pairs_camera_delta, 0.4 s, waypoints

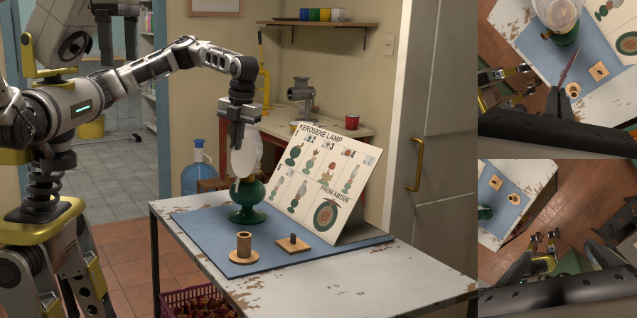R -222 -191 929, -1 96 27, -15 27 -95, 110. L -8 -39 1348, -10 93 35, 88 25 -41, 3. Base. Camera 618, 1 -96 -27

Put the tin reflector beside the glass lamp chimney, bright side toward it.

R: position x=+0 y=+0 z=+0 | L: position x=-25 y=-22 z=+41 rotation rx=+13.8 ry=-41.9 rz=-7.2 grip=-3
